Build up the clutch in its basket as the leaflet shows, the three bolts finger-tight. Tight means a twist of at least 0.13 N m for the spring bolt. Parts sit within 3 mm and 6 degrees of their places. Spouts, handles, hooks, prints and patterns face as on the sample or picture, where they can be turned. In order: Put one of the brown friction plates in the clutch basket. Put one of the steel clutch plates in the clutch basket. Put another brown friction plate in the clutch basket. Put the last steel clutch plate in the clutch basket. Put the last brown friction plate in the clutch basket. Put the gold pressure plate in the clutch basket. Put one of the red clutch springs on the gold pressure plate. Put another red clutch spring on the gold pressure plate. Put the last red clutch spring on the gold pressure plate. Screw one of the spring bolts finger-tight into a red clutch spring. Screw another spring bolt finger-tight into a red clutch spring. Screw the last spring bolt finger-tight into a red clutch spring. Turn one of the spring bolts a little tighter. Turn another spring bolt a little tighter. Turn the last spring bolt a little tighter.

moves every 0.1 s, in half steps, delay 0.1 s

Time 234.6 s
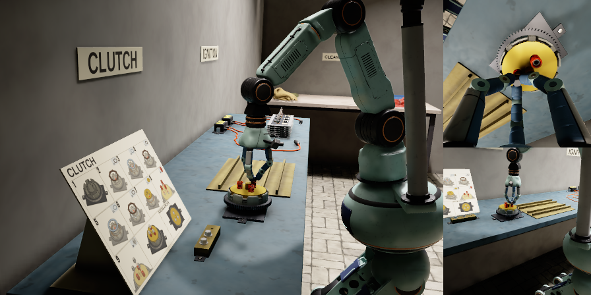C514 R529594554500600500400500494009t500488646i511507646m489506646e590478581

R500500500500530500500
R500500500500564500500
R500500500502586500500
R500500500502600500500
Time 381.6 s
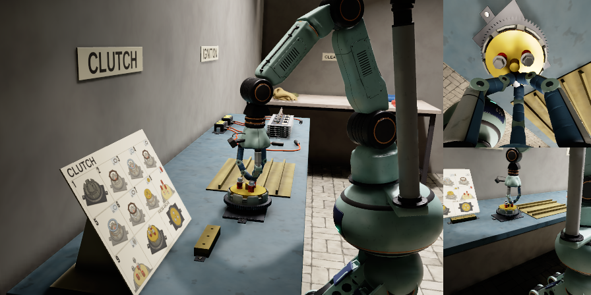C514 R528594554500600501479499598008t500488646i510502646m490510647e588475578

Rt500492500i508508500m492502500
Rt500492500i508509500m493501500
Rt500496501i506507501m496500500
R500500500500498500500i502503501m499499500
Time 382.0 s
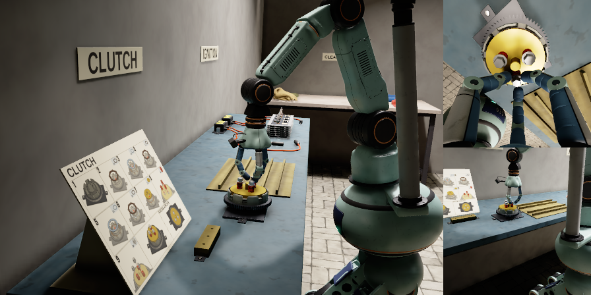C514 R529595554500600500479500598024t500480646i517508646m483512647e588475578

R500496500500490498500i499500501
R500492500500478498500
R500492500500470500500
R500494500500464502500
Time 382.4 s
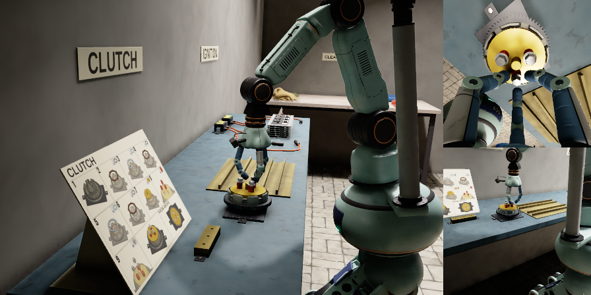C514 R529594554501600500471500596027t500479647i519511647m482511647e589475578

R500496500500462500500
R500498500500462500500
R498498500500462500500
R500496500500462500500
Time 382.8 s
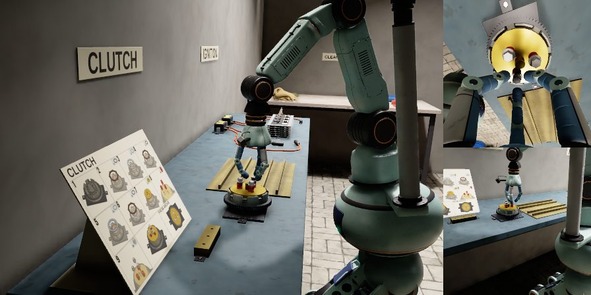C514 R529593554500600501446500584026t500479647i518511647m482511647e590475578

R500496500500462500500
R500498500499462498500
R500498500499462498500
R500496500500462500500
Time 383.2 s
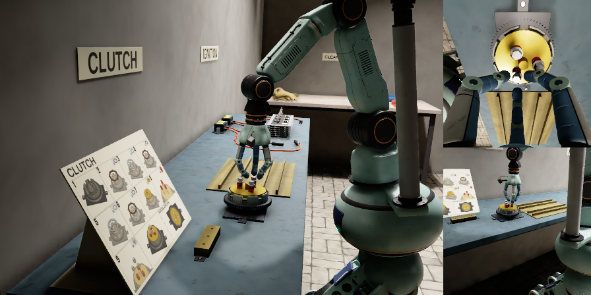C514 R529592554500600500424500565026t500479647i518511647m482511647e590475578

R500496500500464500500
R500498500500464500500
R500498500500462500500
R500496500500462500500
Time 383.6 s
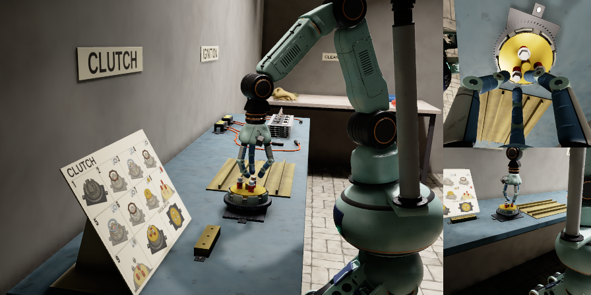C514 R529591554500600500409500541026t500479647i518511647m482511647e590474578

R500496500500462500500
R500496500500462500500
R500498500500464500500
R500498500500462500500
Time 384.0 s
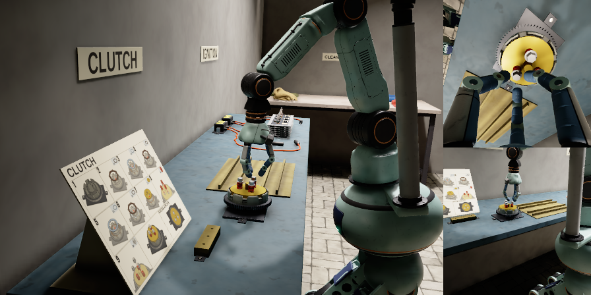C514 R529591554500600501400500509026t500479647i518511647m482511647e591474578

R500496500500462500500
R500496500500462500500
R500496500500462500500
R502496500500462498500
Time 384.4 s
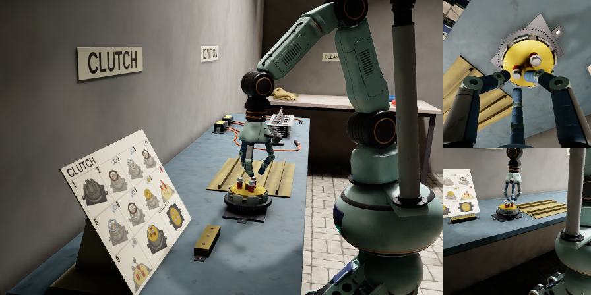C514 R529590554500600501401500484026t500479647i518511647m482511647e591474579

R502498500500462498500
R502500500500464500500
R502502500500464500500
R502502500500462500500
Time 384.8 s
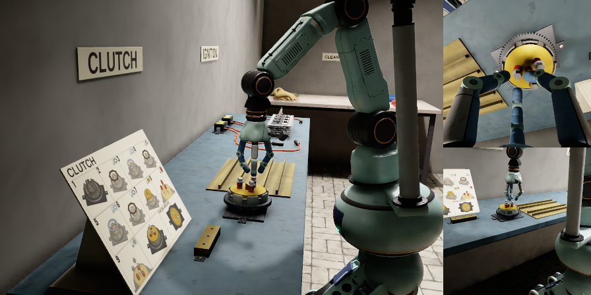C514 R529590555500600501410500456026t500479647i518511647m482511647e592474579

R502502500500464500500
R500502500500468500500
R500502500500476500500
R500502500500482500500
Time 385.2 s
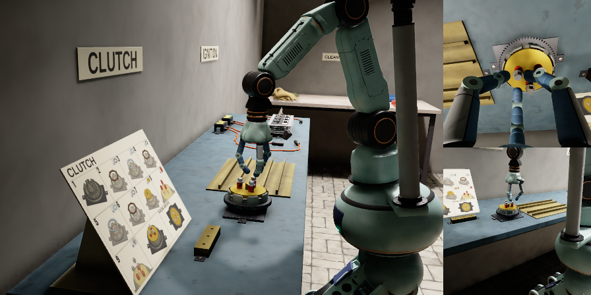C514 R529590555500600501427500432026t500479647i518511647m482511647e592474579

hold
hold
hold
R500502500500514500500
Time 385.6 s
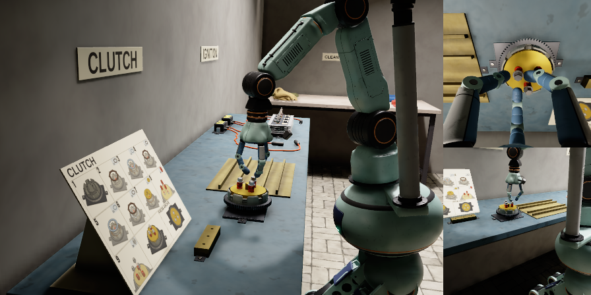C514 R529590555500600501431500428026t500479647i518511647m482511647e592474579

R499504498500526500500
R499504498498530500500
R498504500498532500500
R498504501500532500500
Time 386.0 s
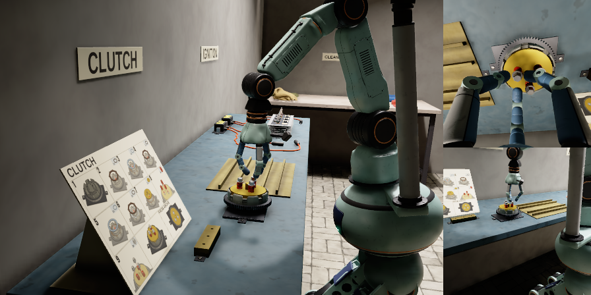C514 R529591554500600500421500439026t500479647i518511647m482511647e591474578

R498506500500532500500
R500506500500530500500
R500506500500528500500
R500510500500520500500
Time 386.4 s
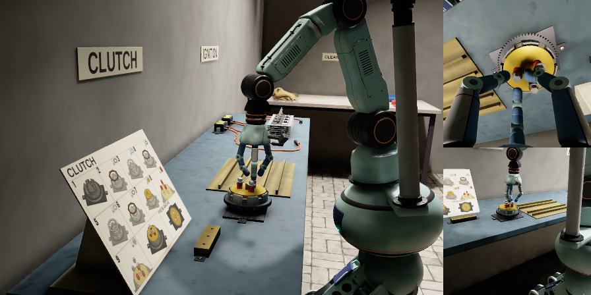C514 R529592554500600500409500460026t500479647i518511647m482511647e590475578

R500516500
R500512500
hold
Ri501500500
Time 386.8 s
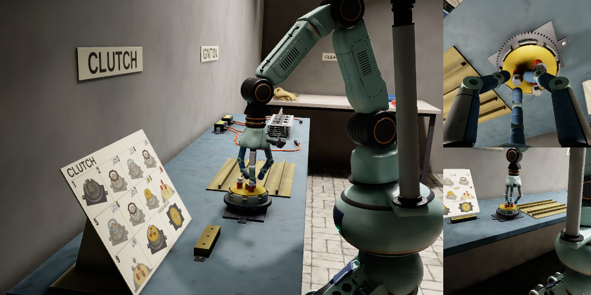C514 R529594554500600500405500468026t500479647i518510647m482511647e589475578

hold
Rt500506500i496497500m504497500
hold
Rt500506500i495497500m505497500
Rt500506500i495497500m505497500
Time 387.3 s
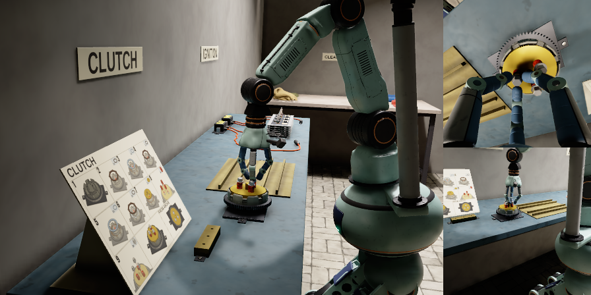C514 R529594554500600500405500468016t500484647i514508647m485509647e589475578

Rt500506500i495497500m505497500
Rt500506500i495497500m505497500
Rt500502499i498499499m502499499
Rt500514492i483490489m517490489
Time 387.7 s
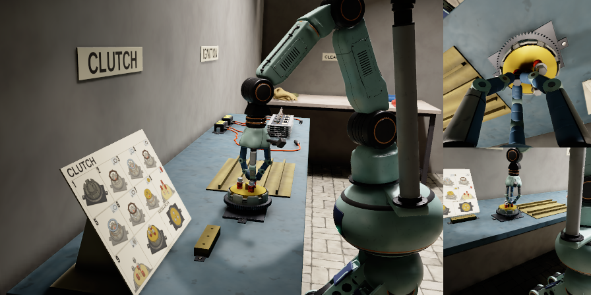C514 R529594554500600500405500468011t500487648i512507648m488507648e589475578

Rt500526483i470483475m530483475
Rt500533475i462478463m537478463
Rt500532476i463479464m536479464
Rm536479465
Rt500531477
hold
R498500500500504500500
R498500500500526500500
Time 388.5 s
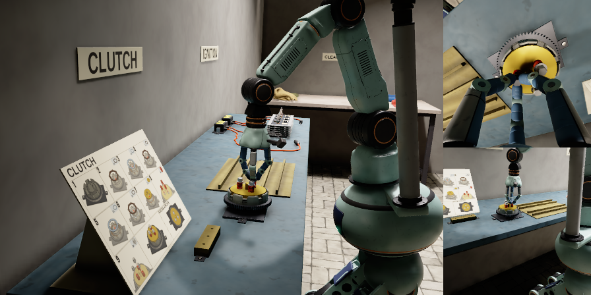C514 R529594554500600500405500468007t500489646i510506646m490506646e589475578

R498502500500548500500
R499502498500558500500
R499502498500556498500
R499502498500536498500
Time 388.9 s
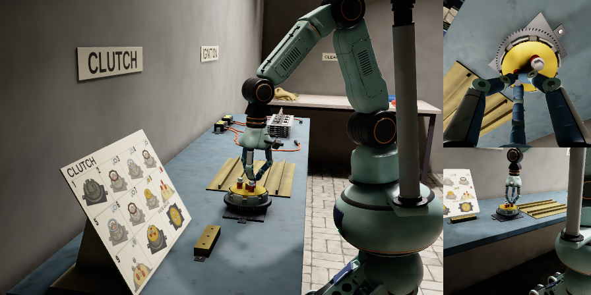C514 R529594555499600499400499502008t500489646i513503646m492509646e589475578

Ri460484464m532474466
hold
hold
R497502495502526500500i459486464m530472466
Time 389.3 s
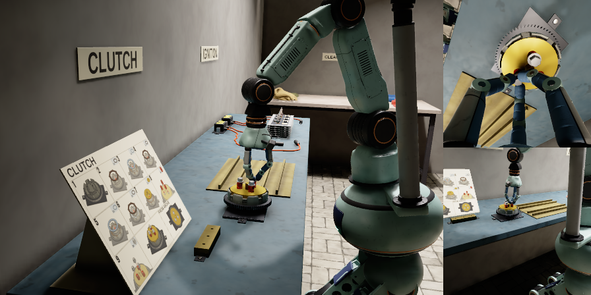C514 R529594555500600499401500512008t500489646i513502646m493510646e589475578

R497502495502546500500
R497502495500534500500
Rt501531477i457488464m528469466
hold
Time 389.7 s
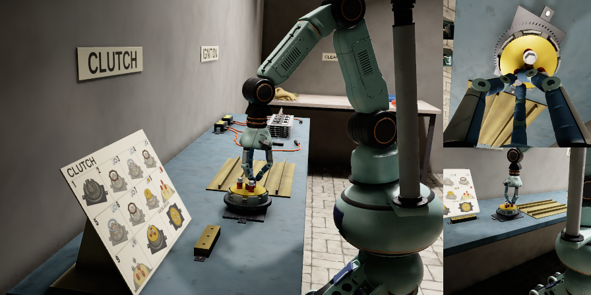C514 R529594554499600500405499532009t500489646i513501646m494511646e589475578

Rt501531477i458490464m529467464
R498502501500506498500
R498502501499526498500t501530478i461491466
R500502502498546500500
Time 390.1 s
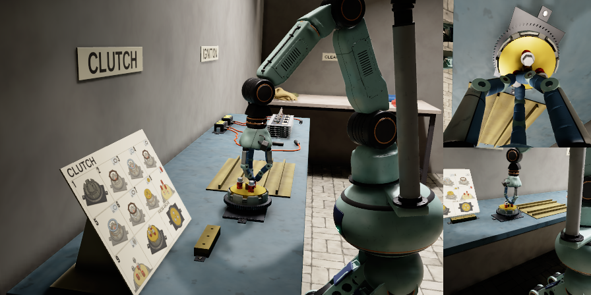C514 R529595554499600501407499537006t500489646i510501645m492511646e588475577

R499500504498556500500t501530478i461493466m529466464
R499500504498554500500t501530478i461494467m528465464
R499500504500534500500t501530479i461495468m526463465
R499500504500514500500t502529479i461497469m525461465
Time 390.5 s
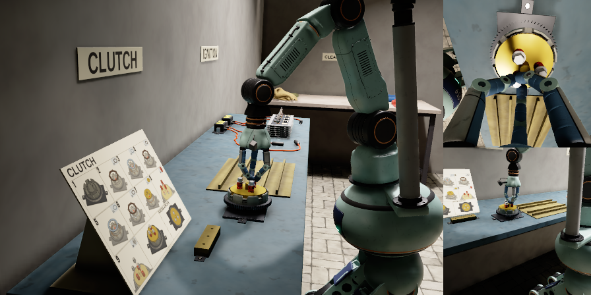C514 R529595554500600500425500566006t500490645i509499645m495513645e588475578

Rt500530478i465487467m530472467
hold
R499500504500504500500
R499498506500524500500m516478479
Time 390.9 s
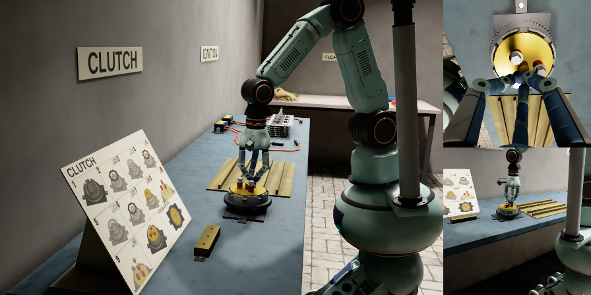C514 R529595553500600500429500570004t500491645i509496644m508508638e588475577

R497498505500542500500i466491470
R497498505500532500500t500496502i497509504m486496510
hold
R499500506500504500500i495509503m487496509
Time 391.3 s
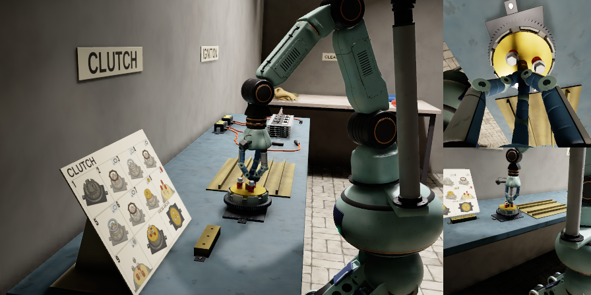C514 R529595553500600500445500584007t500489646i510494644m509507639e588475578

Rt500504498i492507499m490494504
Rt500518490i476497486m505486492
Rt500523486i471492479m512485486
Rt500515491i479496486m505489492
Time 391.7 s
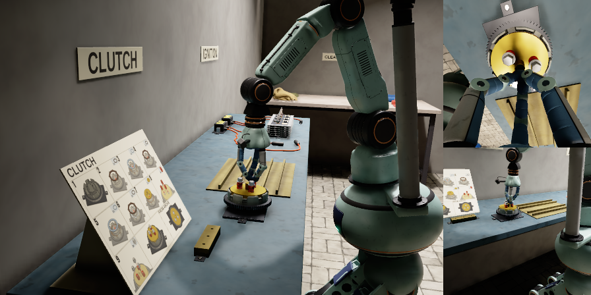C514 R528594554499600500446500584006t500488647i510495645m508506641e588475578

Rt500501497i496506497m489499502
Rt500491501i508514502m476506507
Rt500490501i510515503m475507508
Rm473507509
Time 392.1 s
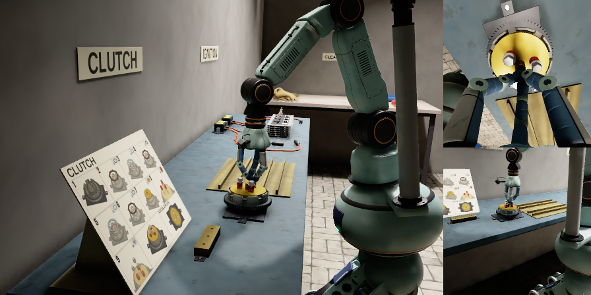C514 R528595553499600500446500584007t500487645i511496643m507507638e588475578

Rm472506510
Ri501504500m477502505
R500500500500498500500m494498501
R498496500500490500500i499502500m503497499
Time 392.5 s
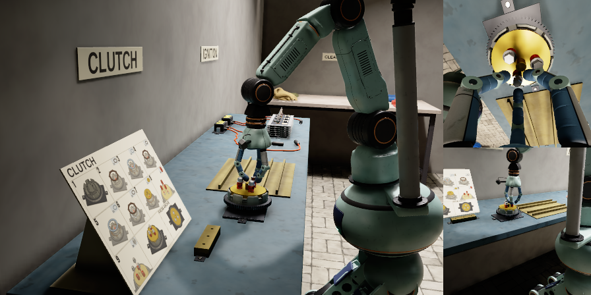C514 R529595554500600500446500584030t500479646i519509646m476514648e589475578

R500492500500480500500
R500492500500470500500m505498499
R500494500500464500500
R500496500500464500500
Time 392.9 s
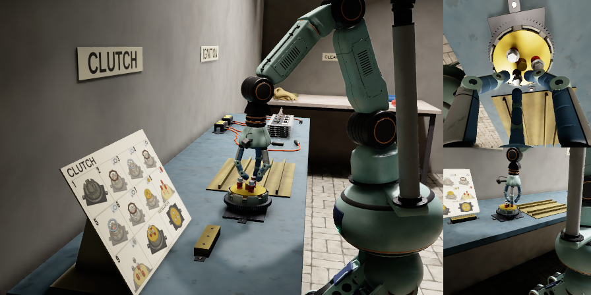C514 R529593554500600500435500576027t500479646i518510647m480511647e589475578

R500496500500464500500
R500496500500464500500
R500496500500462500500
R500496500500464500500
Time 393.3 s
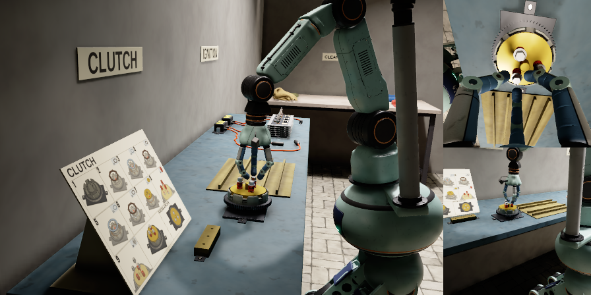C514 R529593554500600500416500555026t500479646i518510647m481510647e590475578

R500496500500464500500
R500496500500464500500
R500498500500462500500
R500498500500464500500
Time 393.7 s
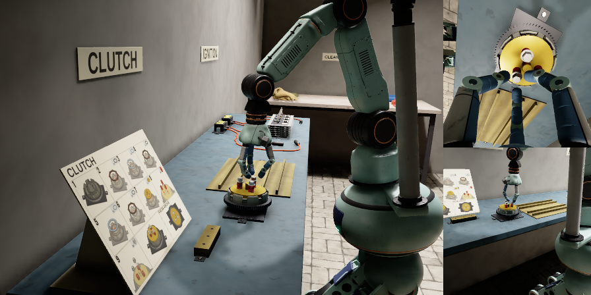C514 R529592554500600500404500530026t500479646i518510647m481510647e590474578

R500496500500464500500
R500496500500464500500
R500496500500464500500
R500496500500464500500
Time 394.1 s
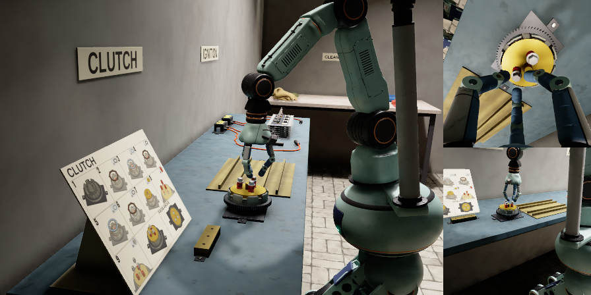C514 R529591554499600500400500502026t500479646i518510647m481510647e591474578

R500496500502464500500
R500496502502464500500
R501496502500464500500
R501498502500464500500
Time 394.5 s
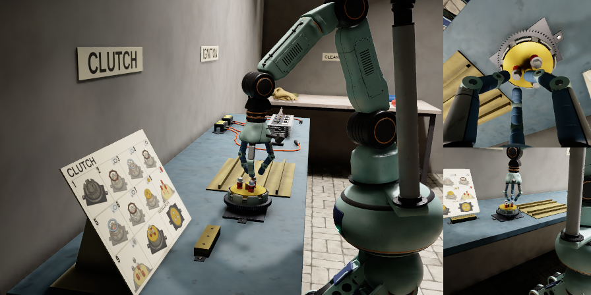C514 R529590554499600501403499474026t500479646i518510647m481510647e591474579

R501500502500464500500
R502500500500464498500
R502502500500464498500
R501502502500466500500
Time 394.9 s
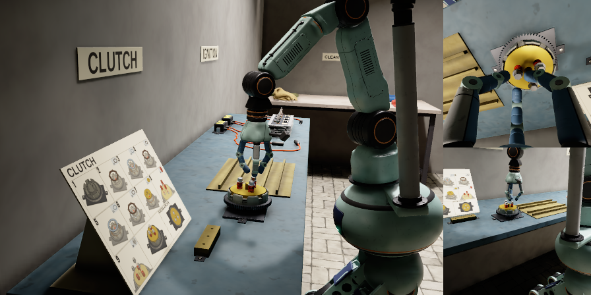C514 R529590555499600500414500449026t500479646i518510647m481510647e592474579

R501502502500470500500
R500502500500476500500
R500502500500482500500
R500502500500490500500
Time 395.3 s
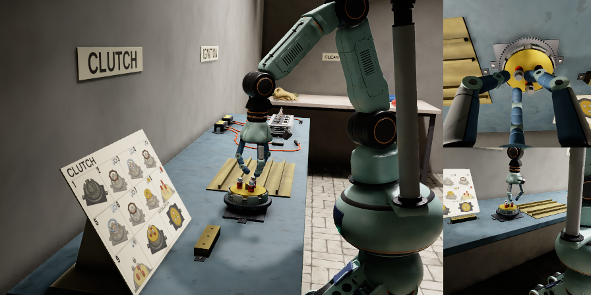C514 R529590555499600500428500430026t500479646i518510647m481510647e592474579

hold
hold
hold
R500502500500514500500
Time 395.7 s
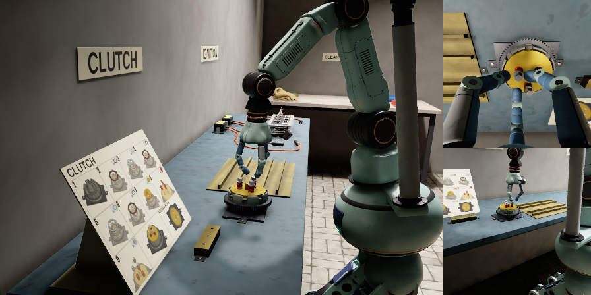C514 R529591555499600500431500427026t500479646i518510647m481510647e592474579

R499502498500528500500
R499504498500534500500
R498504500500534500500
R498504500500532500500
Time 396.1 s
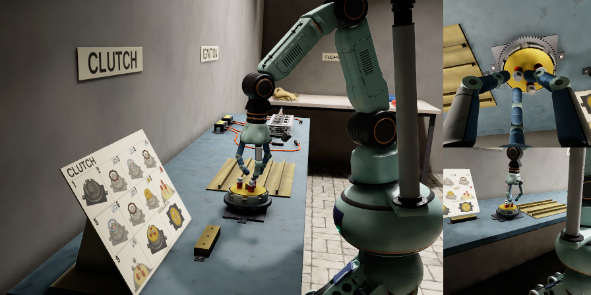C514 R529591555500600500416500445026t500479646i518510647m481510647e591474578

R498504500500532500500
R499504498500532500500
R499506498500532500500
R500512500500522500500
